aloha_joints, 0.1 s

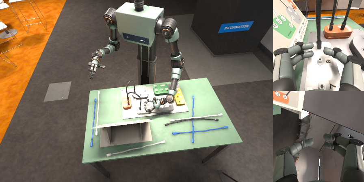R joints -14 11 129 51 -30 -59, 532 -161 421, 90 44 -1, -17 36 92, 23, tips 0 -20 129, 12 19 131, -12 20 131. L joints -11 20 71 104 -60 -27, 418 206 79, 48 -80 -35, -87 -48 -9, 23, tips 0 20 129, 12 -19 131, -12 -19 131. Torso joints 887. Base. Camera 1054 489 1188, -54 -30 -78, -44 90 -4
[-0.187, 0.353, 1.242, 1.814, -1.052, -0.471, 0.18, 0.000, 0.020, 0.129, 0.012, -0.019, 0.131, -0.012, -0.019, 0.131, -0.247, 0.189, 2.243, 0.895, -0.530, -1.036, 0.18, 0.000, -0.020, 0.129, 0.012, 0.019, 0.131, -0.012, 0.020, 0.131, 0.887, 0.000, 0.000, 0.000]

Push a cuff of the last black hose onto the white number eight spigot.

[-0.172, 0.398, 1.277, 1.776, -1.108, -0.542, 0.18, 0.000, 0.021, 0.129, 0.012, -0.019, 0.131, -0.012, -0.020, 0.131, -0.246, 0.189, 2.242, 0.895, -0.530, -1.035, 0.18, 0.000, -0.020, 0.129, 0.012, 0.019, 0.131, -0.012, 0.020, 0.131, 0.887, 0.000, 0.000, 0.000]
